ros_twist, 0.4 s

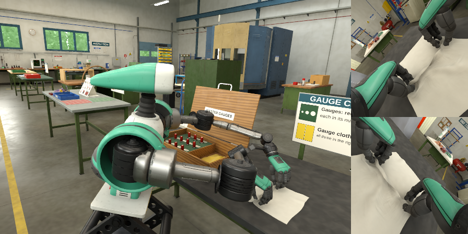R 525 62 16, 3 0 -100, 91 -41 3, 11, tips 16 29 125, 21 53 126, 4 56 125, -13 50 122, -28 55 110. L 638 177 16, 4 -8 -100, -36 93 -9, 4, tips 14 -35 125, 21 -55 126, 4 -54 126, -13 -50 122, -28 -54 110. Base. Camera 193 -772 573, -4 97 -25, 100 5 3

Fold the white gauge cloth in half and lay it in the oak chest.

right_twist: {linear: {x: 0.000, y: 0.000, z: 0.000}, angular: {x: 0.00, y: 0.00, z: 0.00}}
right_gripper: {position: 0.004}
right_thumb: {thumb_x: 0.000, thumb_y: 0.000, thumb_z: 0.000}
right_index: {index_x: 0.000, index_y: -0.008, index_z: -0.004}
right_middle: {middle_x: 0.000, middle_y: -0.015, middle_z: 0.000}
right_ring: {ring_x: 0.000, ring_y: -0.002, ring_z: -0.002}
right_little: {little_x: 0.000, little_y: -0.010, little_z: -0.002}
left_twist: {linear: {x: 0.000, y: 0.000, z: 0.000}, angular: {x: 0.00, y: 0.00, z: 0.00}}
left_gripper: {position: 0.000}
left_thumb: {thumb_x: 0.000, thumb_y: -0.014, thumb_z: -0.002}
left_index: {index_x: -0.002, index_y: 0.011, index_z: -0.002}
left_middle: {middle_x: 0.000, middle_y: 0.007, middle_z: -0.001}
left_ring: {ring_x: 0.000, ring_y: 0.007, ring_z: -0.001}
left_little: {little_x: 0.001, little_y: 0.007, little_z: 0.000}
cmd_vel: {linear: {x: 0.000, y: 0.000}, angular: {z: 0.000}}
